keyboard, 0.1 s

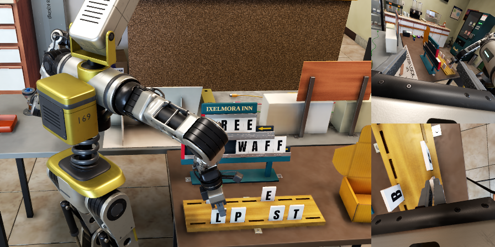R 153 936 1056, 32 95 3, 11 0 -99, 6. L -287 582 1571, 93 7 -35, -35 -8 -94, 110. Base. Camera 1804, 2 50 87, 100 -4 0

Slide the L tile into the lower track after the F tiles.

R> r7 x6
